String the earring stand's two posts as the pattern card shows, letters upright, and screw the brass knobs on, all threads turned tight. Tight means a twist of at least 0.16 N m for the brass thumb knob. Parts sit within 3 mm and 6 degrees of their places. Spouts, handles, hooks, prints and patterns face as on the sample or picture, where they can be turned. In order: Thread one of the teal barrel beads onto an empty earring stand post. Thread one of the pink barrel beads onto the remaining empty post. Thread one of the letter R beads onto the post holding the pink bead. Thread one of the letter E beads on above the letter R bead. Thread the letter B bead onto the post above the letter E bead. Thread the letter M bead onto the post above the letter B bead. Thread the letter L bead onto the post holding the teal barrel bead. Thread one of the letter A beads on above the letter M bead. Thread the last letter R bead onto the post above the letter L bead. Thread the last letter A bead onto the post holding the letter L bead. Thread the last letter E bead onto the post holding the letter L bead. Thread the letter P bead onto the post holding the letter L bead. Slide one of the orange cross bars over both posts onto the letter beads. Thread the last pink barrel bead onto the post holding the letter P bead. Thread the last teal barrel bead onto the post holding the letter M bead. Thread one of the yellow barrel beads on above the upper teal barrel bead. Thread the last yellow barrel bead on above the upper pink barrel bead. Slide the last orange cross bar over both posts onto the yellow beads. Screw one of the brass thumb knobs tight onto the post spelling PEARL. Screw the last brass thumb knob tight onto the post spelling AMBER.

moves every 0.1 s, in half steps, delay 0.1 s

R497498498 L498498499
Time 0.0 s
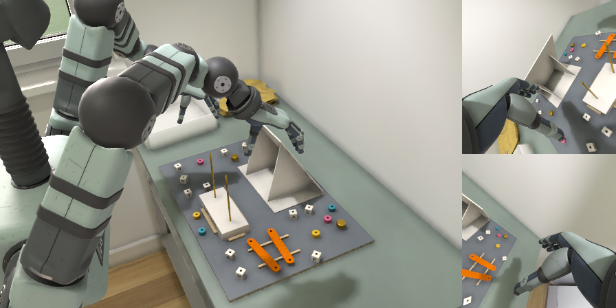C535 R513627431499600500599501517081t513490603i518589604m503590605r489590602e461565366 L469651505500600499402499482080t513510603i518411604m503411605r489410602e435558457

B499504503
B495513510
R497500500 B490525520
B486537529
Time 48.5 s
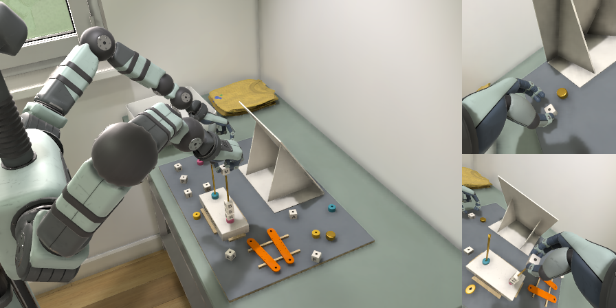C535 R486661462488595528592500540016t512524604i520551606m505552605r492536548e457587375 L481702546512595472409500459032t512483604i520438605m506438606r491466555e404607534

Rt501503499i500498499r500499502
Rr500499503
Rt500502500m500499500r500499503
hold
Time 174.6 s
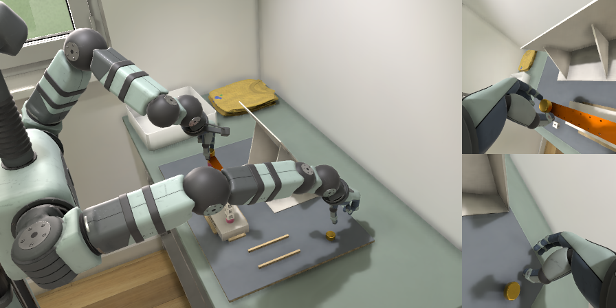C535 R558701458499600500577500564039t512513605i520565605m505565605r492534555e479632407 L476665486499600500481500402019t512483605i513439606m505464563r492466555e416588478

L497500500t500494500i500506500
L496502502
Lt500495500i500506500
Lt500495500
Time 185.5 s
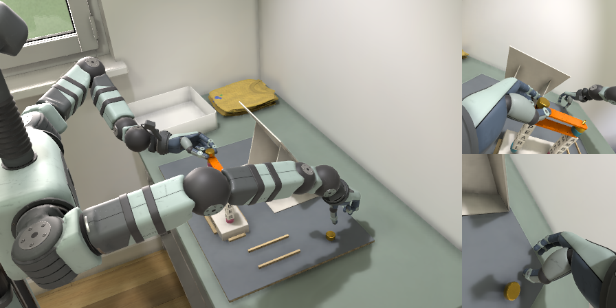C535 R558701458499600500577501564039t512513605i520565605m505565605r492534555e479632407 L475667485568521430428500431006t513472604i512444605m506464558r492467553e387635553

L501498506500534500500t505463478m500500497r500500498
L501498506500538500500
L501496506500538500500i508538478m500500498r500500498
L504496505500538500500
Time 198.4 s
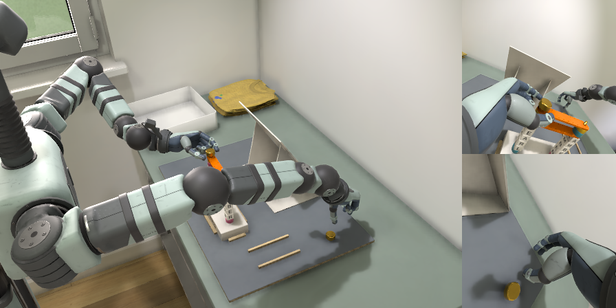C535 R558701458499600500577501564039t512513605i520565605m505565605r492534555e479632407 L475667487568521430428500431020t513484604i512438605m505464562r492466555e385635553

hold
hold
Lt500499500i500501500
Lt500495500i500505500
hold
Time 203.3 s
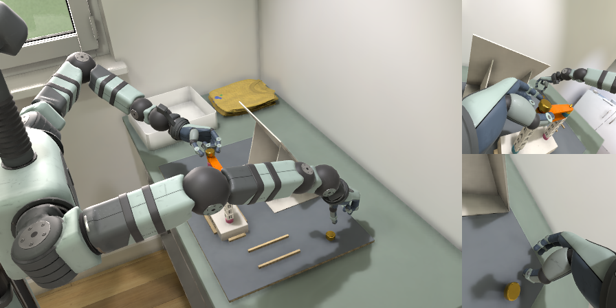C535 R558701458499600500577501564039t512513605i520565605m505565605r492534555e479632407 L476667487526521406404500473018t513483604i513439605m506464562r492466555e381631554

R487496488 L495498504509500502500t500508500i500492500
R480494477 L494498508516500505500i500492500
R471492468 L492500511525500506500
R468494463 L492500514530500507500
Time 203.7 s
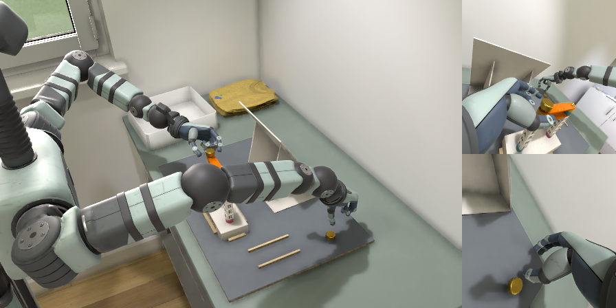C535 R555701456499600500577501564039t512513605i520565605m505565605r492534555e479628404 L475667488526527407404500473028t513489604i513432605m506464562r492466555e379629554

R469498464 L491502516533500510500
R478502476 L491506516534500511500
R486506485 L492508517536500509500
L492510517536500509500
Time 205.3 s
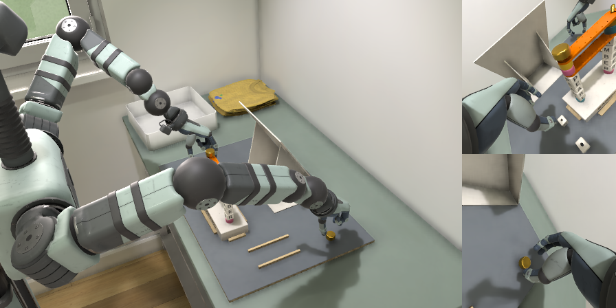C535 R549701448499600500577501564039t512513605i520565605m505565605r492534555e478619396 L469684504506597478404500474030t513490604i513431605m506464562r492466555e391598536

L496524505527500508500
L498516503519500504500
L497510500510500503500
L497504500506500502500
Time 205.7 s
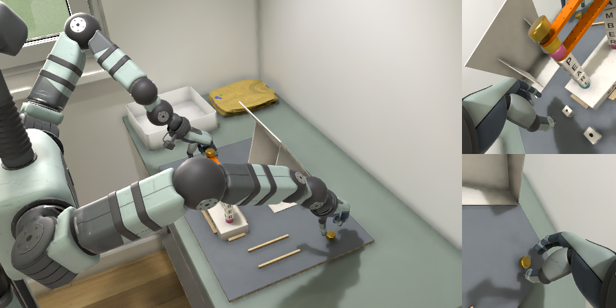C535 R549701448499600500577501564039t512513605i520565605m505565605r492534555e478619396 L469689506500600498404500474030t513490604i513431605m506464562r492466555e399595527

hold
hold
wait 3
L498500499
R498500499
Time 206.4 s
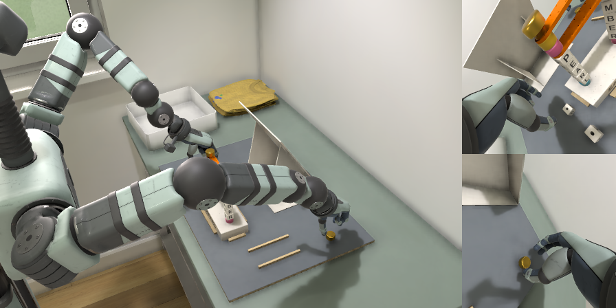C535 R549701448499600500577500564039t512513605i520565605m505565605r492534555e478619396 L469690506499600501404499474030t513490604i513431605m506464562r492466555e401594526

hold
R498498499
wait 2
Rt500498500i499504501m500496499
Rt500490501i497512502m499485490
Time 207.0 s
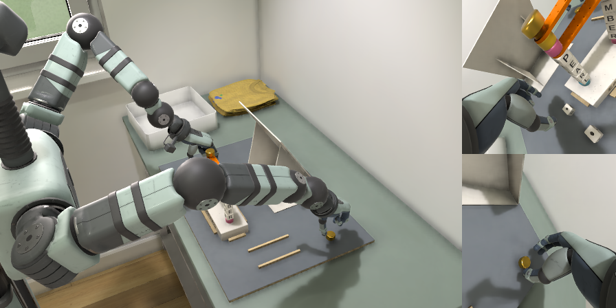C535 R549701448499600500577501564039t512513605i520565605m505565605r492534555e478619396 L469690506499600501404499474030t513490604i513431605m506464562r492466555e401594526

Rt500482500i495519500m499475475
Rt501480499i495518498m500478467
Rt500485498i495512497m501488469
Rt500492498m501495485
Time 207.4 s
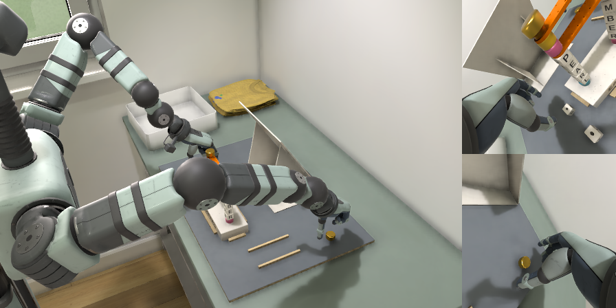C535 R549701448499600500577500564056t512494605i515586605m505539575r492534555e478619396 L469690506499600501404499474030t513490604i513431605m506464562r492466555e401594526

Rt500497499m500498494
Rm500500497
Rt500506501i500498500
R498502499t500509501i500495501
R497508500t500511501i500492501
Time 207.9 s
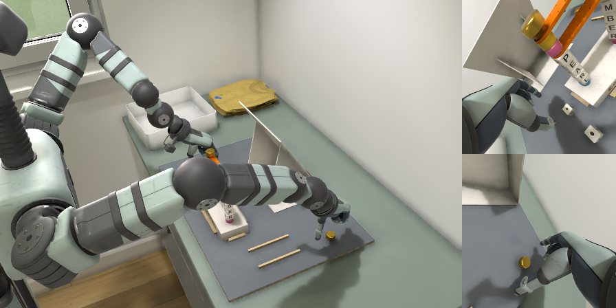C535 R549701448499600500577501564059t512491604i513588604m505537563r492534555e478619396 L469690506499600501404499474030t513490604i513431605m506464562r492466555e401594526

R496514499t500511500i500491501
R497520498t500511500i500490500
R498522499t500511500i500490500
R498520499502500501500t500506500i500489500
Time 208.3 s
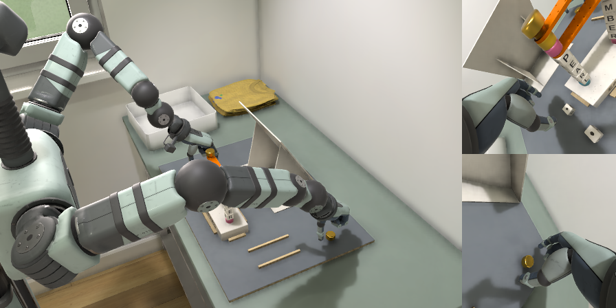C535 R549705448499600500577501564040t513505604i513577605m505537563r492534555e479621397 L469690506499600501404499474030t513490604i513431605m506464562r492466555e401594526

R497514500t500505500i500494500
R498510499i500494500
Rt501509499i501491499m500500499
Rt500499500i500499500m500499500
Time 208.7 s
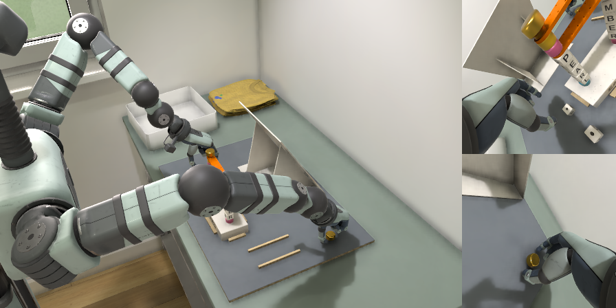C535 R549708448499600501577501564027t512512604i513567605m505537563r492534555e480624397 L469690506499600501404499474030t513490604i513431605m506464562r492466555e401594526

Rt500501500i500498500
Rt500497501i500503501
Rt500501500i500499500
Rt500504500i500496500m500501500
Rt500506500
Rt500505500i500496500
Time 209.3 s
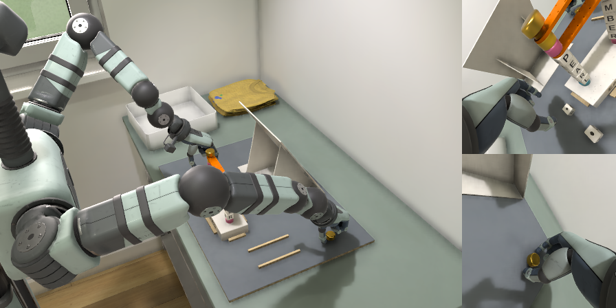C535 R549709448499600501577501564022t513515605i513563605m505536563r492534555e480624397 L469690506499600501404499474030t513490604i513431605m506464562r492466555e401594526

Rt500505500i500496500
Rt500504500i500496500
Rt500504500i500496500
Rt500505500i500496500
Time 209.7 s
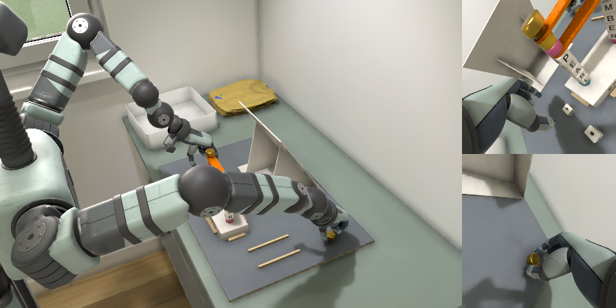C535 R549709448499600501577501564014t513521605i513558605m505537563r492534555e480624397 L469690506499600501404499474030t513490604i513431605m506464562r492466555e401594526

Rt500503499i500498499
Rt501508498i501493498m500500498r500500499
Rt501512496i501487496m500500497r500500497
Rt501513496i501487496
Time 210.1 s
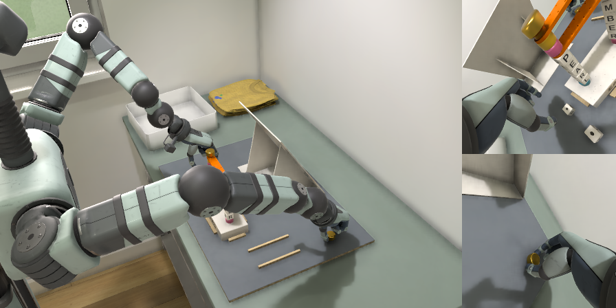C535 R549709448499600501577501564011t513523605i513557605m505537562r492534555e480624397 L469690506499600501404499474030t513490604i513431605m506464562r492466555e401594526

R496496499t501513496i502486496m500500497
R494486501501496498500t501511497i502489497r500500498
R492472501501492498500t500506499i501493499m500500497r500500498
R478450503500488500500t500505499i500494499r500500498
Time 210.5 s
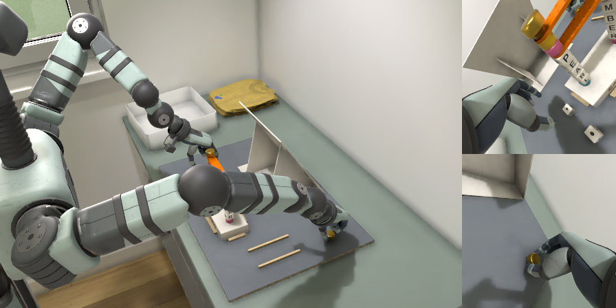C535 R549708448499600501576500565010t513524604i513556605m505537558r492534552e479623397 L469690506499600501404499474030t513490604i513431605m506464562r492466555e401594526

R460432507500482500500m500500497r500501498e486450479
R442424511500476500500
R428422516500472500500
R421426518500472500500t500507498r500501499
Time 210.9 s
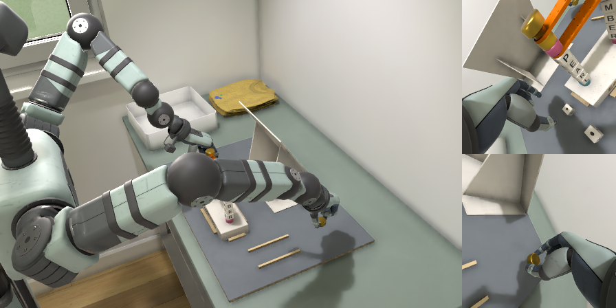C535 R541695450499600501567500575011t513523604i512556605m505537555r492534550e476612392 L469690506499600501404499474030t513490604i513431605m506464562r492466555e401594526

R418430519500474500500t501508498i502492498m500500499
R416432519500474500500t501510498i502490498r500501498
R413434520499474502500t501511497i502489497m500501498
R410438520499472502500t501512496i501488496
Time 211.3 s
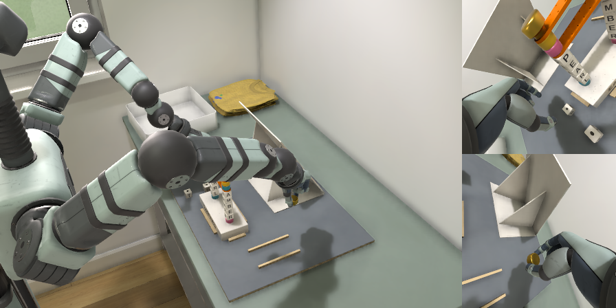C535 R524679454500600501550499587011t512523604i513556605m505537554r492535548e467597387 L469690506499600501404499474030t513490604i513431605m506464562r492466555e401595526

R409440522500472500500t501514496i501487496
R409442522500474500500t501509498i501491498
R410448520500474500500t501506499i501495499
R413458520500476500500m500499501e471476486
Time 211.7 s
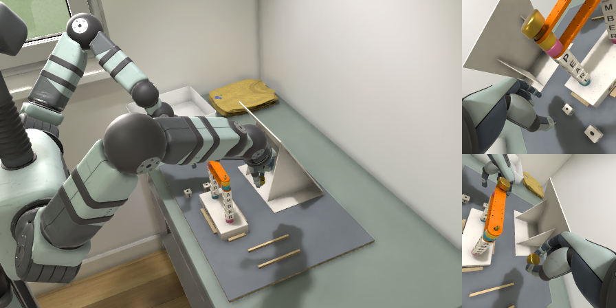C535 R504666458500600500531500595011t512523604i513556605m505538553r492536547e457587383 L469690506499600501404499474030t513490604i513431605m506464562r492466555e401595526

R420472517499478502500r500500501
R442490511499484502500m500500502
R465502506502490501500
R485504504
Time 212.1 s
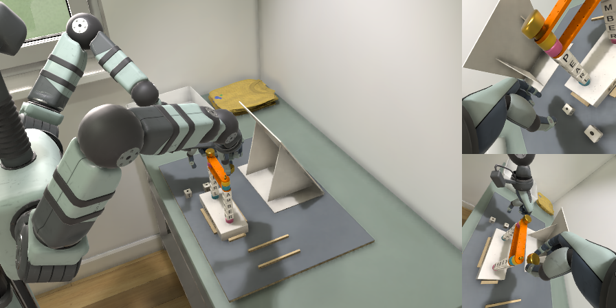C535 R488660461500600499516501599011t513523604i513556605m505537554r492536548e451583381 L469690506499600501404499474030t513490604i513431605m506464562r492466555e401594526

hold
hold
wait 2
R498502499
R498506499
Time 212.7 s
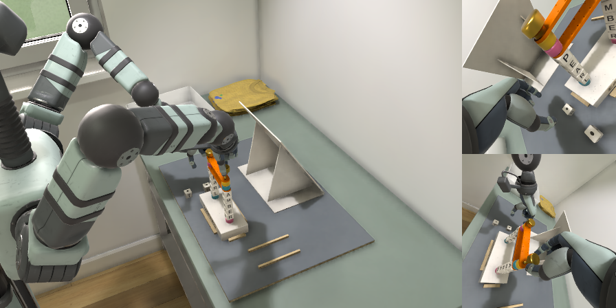C535 R486661462499600500514500599011t513523604i513556605m505538555r492536548e451583381 L469690506499600501404499474030t513490604i513431605m506464562r492466555e401594526

R497508498
R497508498
R498508499
R498508499
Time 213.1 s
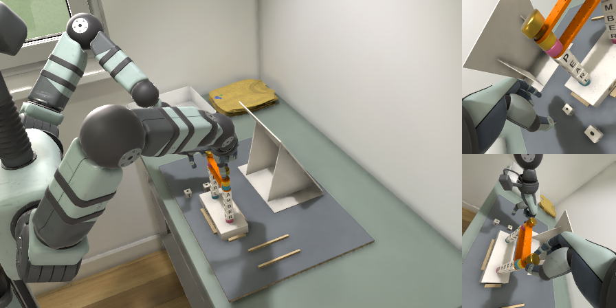C535 R486663462499600500514500599011t513523604i513556605m505538555r492536548e452583381 L469690506499600501404499474030t513490604i513431605m506464562r492466555e401594526

R498508499
R498506499
hold
hold
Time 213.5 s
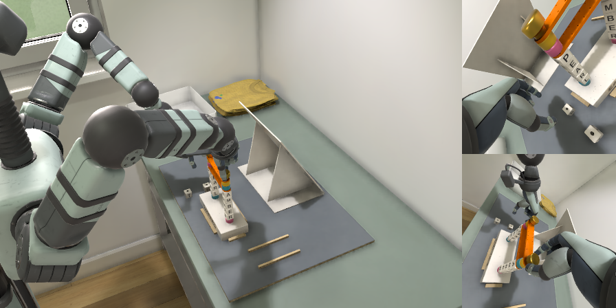C535 R486665462499600500514500599011t513523604i513556605m505538555r492536548e453584382 L469690506499600501404499474030t513490604i513431605m506464562r492466555e401594526

hold
Re516514489
R497500500e530526477
Re535530474
Ri501494498e532532477
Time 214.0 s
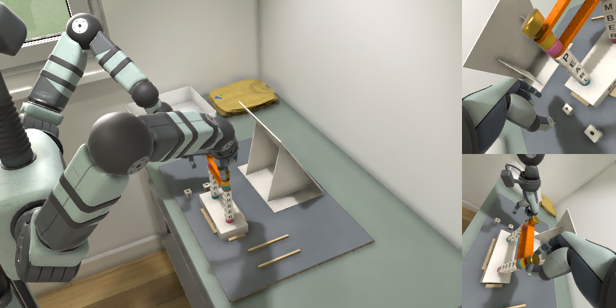C535 R486665462499600500514500599011t512523605i513556605m505538555r492536548e456586379 L469690506499600501404499474030t513490604i513431605m506464562r492466555e401595526

Re533534480
R498500499500514500500e520522487
R497500498500536500500i500495499
R496500499498564499500
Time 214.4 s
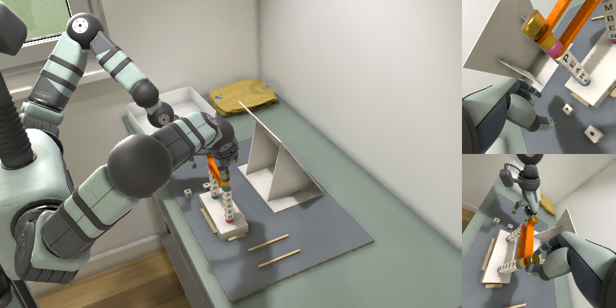C535 R486665462499600500518500598011t513523605i513556605m505538555r492536548e461592374 L469690506499600501404499474030t513490604i513431605m506464562r492466555e401594526

R496500499498590499500
R497500498500602500500
R498500499500606500500i501492498e458468596
R498500499500606500500t501507498i502490497m500500499e463484610
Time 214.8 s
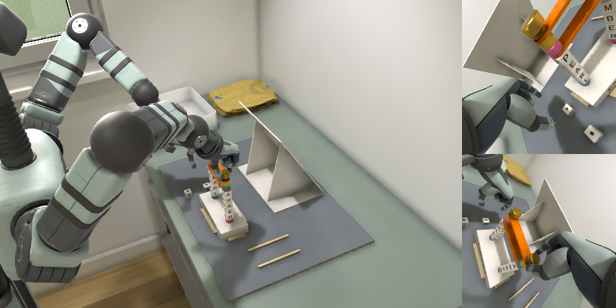C535 R486665462499600500571500570011t512524604i513557605m505538555r492536548e454584383 L469690506499600501404499474030t513490604i513431605m506464562r492466555e401594526

R498500499500608500500t501509498i502489497r500500499
R498498499500608500500t501511497i501488497m500500498
R497498498498608499500t501512497i501487497
R497500498498592499500t502513496i502486496
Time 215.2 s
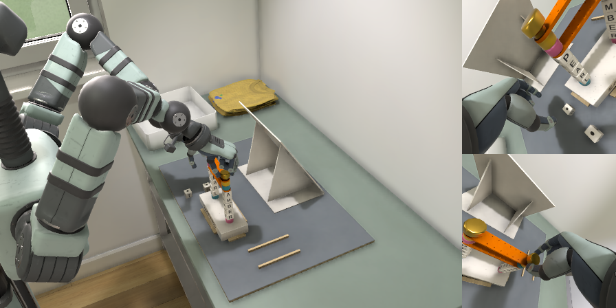C535 R486665462500600500600500497011t512524604i513556605m505538554r492536547e444583407 L469690506499600501404499474030t513490604i513431605m506464562r492466555e401595526

R498498496501572498500
R498498496501544498500
R498500496500518500500
hold
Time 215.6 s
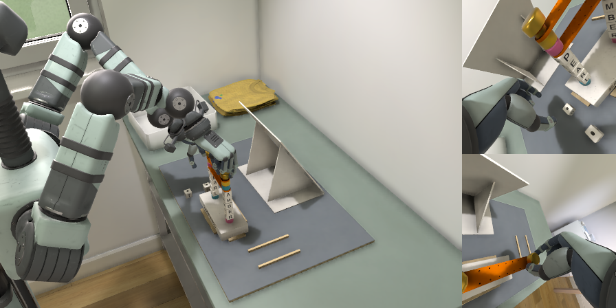C535 R485665462501600500584499445010t512524604i513556605m505538553r492536547e440588423 L469690506499600501404499474030t513490604i513431605m506464562r492466555e401595526

hold
R500498497t501509498i501490498
Rt500503499i500497499
R497496498t500499500i500501500
R498496496500496500500
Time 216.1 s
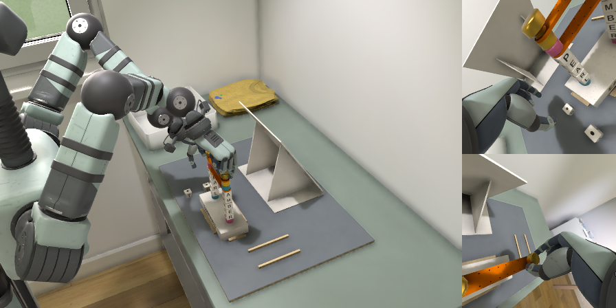C535 R485665462500600500583500444011t513524604i513556605m505538553r492536547e439589424 L469690506499600501404499474030t513490604i513431605m506464562r492466555e401595526

R500498497500476500500t500499500e494484481
R498496499500452500500t500499500i500501500
R500496497503426500500t500497500i500503500
R500498497502404501500t500497500i501503500
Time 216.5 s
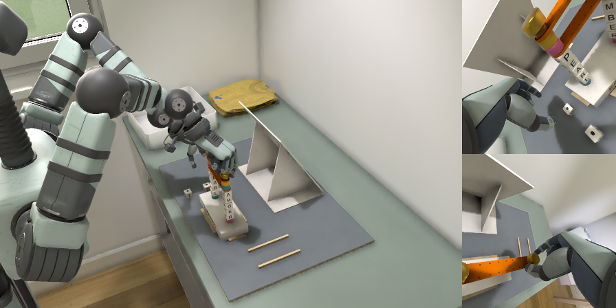C535 R485665462500600499592499460013t513522604i513559605m505538553r492536547e439585419 L469690506499600500404499474030t513490604i513431605m506464562r492466555e401595526

R500500497502394501500t500496500i500502500m500499502r500499502
R500498497502394501500m500499506r500499504
R497498498500394500500t500498500i499500500m500498506r500498505
R498498499501394498500m500500506r500499505
